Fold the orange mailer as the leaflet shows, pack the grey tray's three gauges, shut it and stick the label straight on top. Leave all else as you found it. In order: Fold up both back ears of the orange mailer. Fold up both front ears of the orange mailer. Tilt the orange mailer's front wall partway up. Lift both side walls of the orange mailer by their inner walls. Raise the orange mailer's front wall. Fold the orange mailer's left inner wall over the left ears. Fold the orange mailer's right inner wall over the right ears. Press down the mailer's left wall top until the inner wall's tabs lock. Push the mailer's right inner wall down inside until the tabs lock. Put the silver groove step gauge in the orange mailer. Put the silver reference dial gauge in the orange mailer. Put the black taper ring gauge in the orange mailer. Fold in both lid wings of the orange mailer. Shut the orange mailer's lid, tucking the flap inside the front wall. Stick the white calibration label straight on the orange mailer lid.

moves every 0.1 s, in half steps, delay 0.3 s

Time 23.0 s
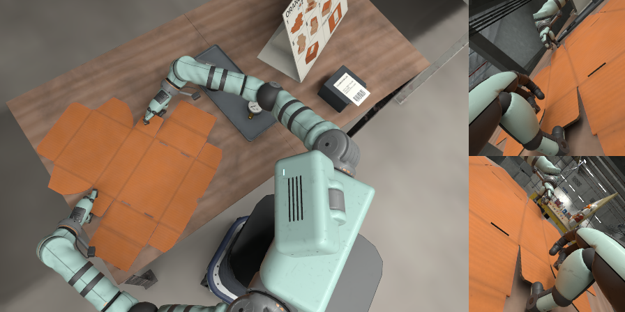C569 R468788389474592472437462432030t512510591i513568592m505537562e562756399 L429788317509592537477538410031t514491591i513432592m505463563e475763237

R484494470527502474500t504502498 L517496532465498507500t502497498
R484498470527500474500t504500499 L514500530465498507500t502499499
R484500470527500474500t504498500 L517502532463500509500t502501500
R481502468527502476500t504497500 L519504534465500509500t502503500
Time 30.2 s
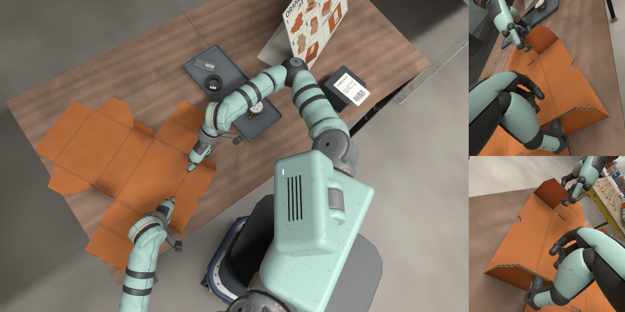C569 R507779351503600502433503425026t516513590i513568592m505537562e577739412 L485779307500600496476496403026t516486590i513432592m505463563e474755219

R497500496473500524500 L503500506535500491500t498502500
R499504494473500524500t499499500 L505502505535500493500
R498506488475500524500 L507506507533498493500t498501500
R490514475479500521500t499500500 L513516520529498494500
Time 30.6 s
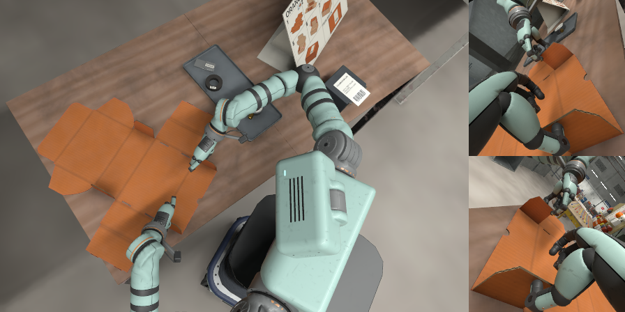C569 R507778349485597482435477427029t514511591i513568592m505537562e588747412 L487778309506597523477524406029t515489591i513432592m505463563e483767211

R485526464480500517500 L519526532523500495500t499500500
R483548462484500512500 L519546536520500495500e559554530
R485560468489500510500 L517558532516500496500e562550528
R493538479495502507500 L513540518t499500500
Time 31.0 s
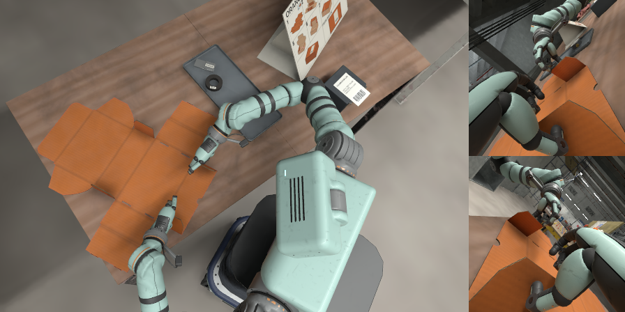C569 R505780345469589466441454433030t513510591i513568592m505537562e596758408 L489781313511589545479546414030t513490591i513432592m505463563e496778209

R501512490498502502500
Rt501500500
hold
Rt503500500 Lt502500500
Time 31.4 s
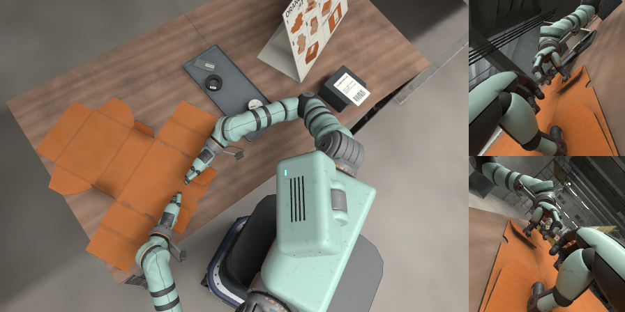C569 R502789339463584460444446437030t511510591i513568592m505537562e596769400 L492789319513584553480554418030t511490591i513432592m505463563e506787214

R500500500t504500500 L500498500
R503472508502498498500 L495470491498498500500t503500500
R508440517503500495500 L489438481494496501500
R518426530507500493500 L485428468490496501500
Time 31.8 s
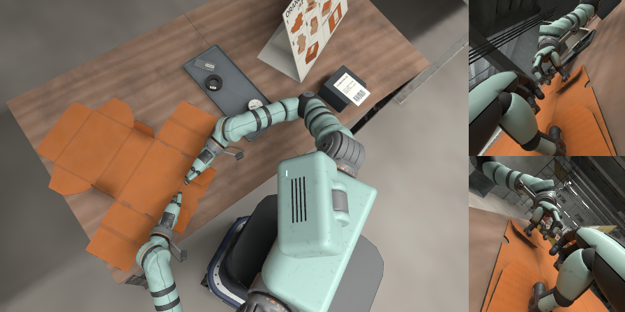C569 R502789339464585461443447437029t511511590i513568592m505537562e596769400 L492789319512585552480553418029t511489591i513432592m505463563e506786214

R525434537511498490500 L480436458486498504500
R531448534511496492500t499500500 L473452465480502505500t499500500e443444484
R536460523512492498500 L465466483478504505500
R544474496509484507500 L456484516477510505500
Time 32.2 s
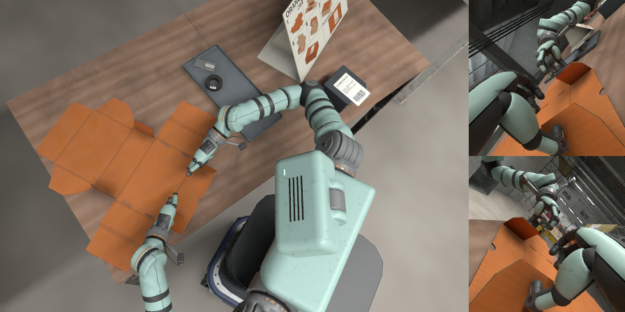C569 R504778345468588464442452434029t514511591i513568592m505537562e596760406 L488778314510588547481548414029t514490591i513432592m505463563e498781210

R548484469506478515500 L450500549473516508500
R549490459505474520500 L451508565473518508500
R545496459503476518500 L458508573475514508500
R532508471502486512500 L477514582479508509500e471478607
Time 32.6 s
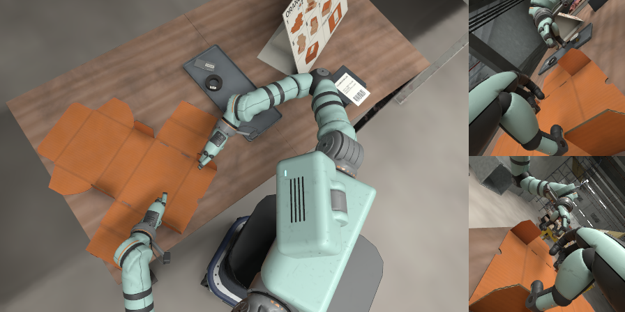C569 R513771347469590469448457426029t513511591i513568592m505537562e600750411 L480773313508595531475532409029t513490591i513432592m505463563e485768212

R520518483501494506500 L494520590485504508500
R515524490 L505522596487502506500
R511528494 L510524600487500506500
R509530495 L510526602487498508500
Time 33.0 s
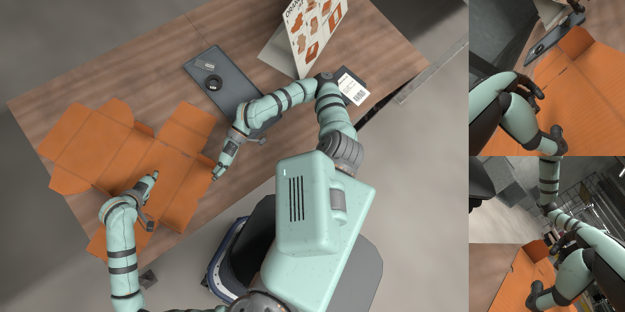C569 R521771340464587466464454419029t513511591i513568592m505537562e605753410 L472776329505599513465514407029t513490591i513432592m505463563e474760233

R507526495 L509524592489500508500
R505514495 L508514555495500505500
L506504517
hold
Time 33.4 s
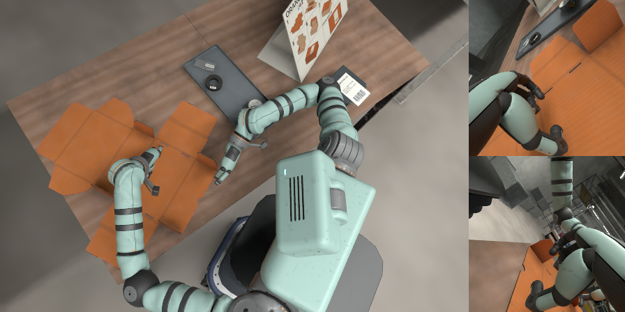C569 R523778339463587466465453419029t513511591i513568592m505537562e608757407 L473782351502600502464502407029t513490591i513432592m505463563e474756257

hold
hold
hold
R489512506500498500500e491518491 L502534502
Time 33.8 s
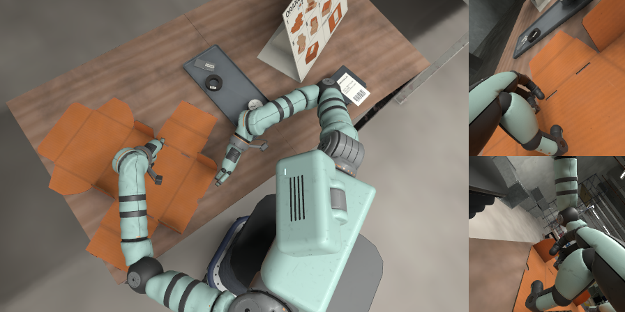C569 R523779338464587466465453419029t513511591i513568592m505537562e609758407 L473783355500600500464500407029t513490591i513432592m505463563e476754264

R475522512 L504566501
R470502514 L502560500500498500500
R466472517 L500538498
R460456518 L501518496
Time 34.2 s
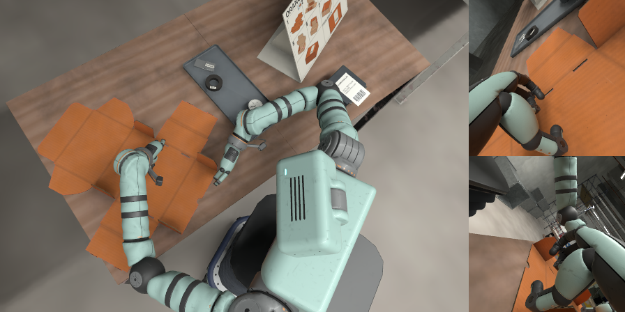C569 R521781339464587466465453419029t513511591i513568592m505537562e609760406 L473789356500600500464500407029t513490591i513432592m505463563e477756264

R454454521
R445460526t497500500
R438468531
R434482532t495499500 Lt502501500
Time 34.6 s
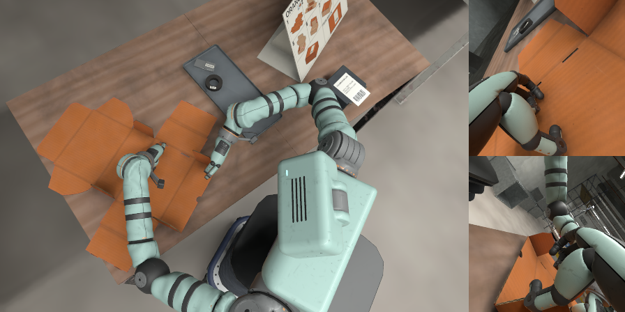C569 R514776343464587466465453419029t516511591i513568592m505537562e602759407 L474795356500600500465500406029t512489590i513432591m505463563e479760265

R432494532t494499500
R432508532t495498500
R445514526t496498500 Lt503501501
R500504500t497497500 L502512498t503502501
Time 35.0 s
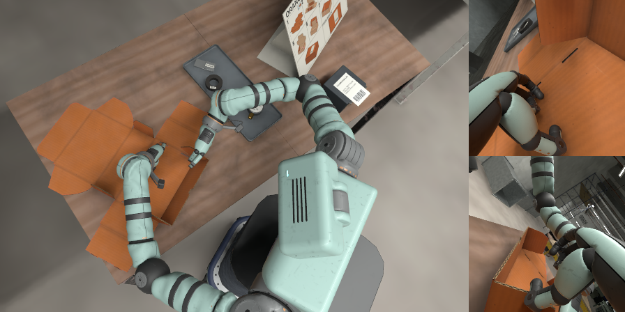C569 R501770350464587466465454419028t515512591i513568592m505537562e591756408 L474795356500600500465500406029t512489590i513432591m505463563e479760265

R557490472 Li499501501
R585488458t500497500
R590492463t502498500 L501508494
R579492503t502499500 L492480471500504500500
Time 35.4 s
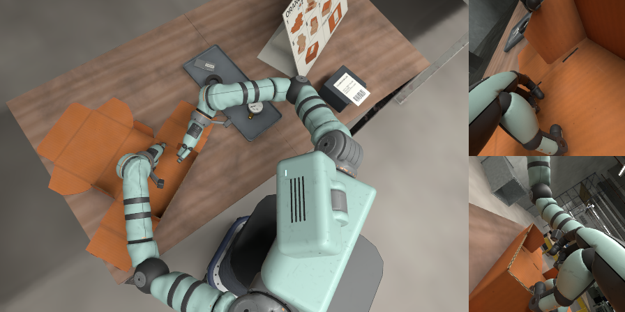C569 R496771352464587466465454419029t509511590i513568592m505537562e584757407 L473795356500600500465500406029t513489591i513432591m505463563e479759265

R569490547t503501500 L482450442500508500500t502502500
R563490574 L478430428502508498500t500500499
R554492585500500498500 L475434423502506498500t499499499i500500499
R525504589503506492500 L468456414504502497500
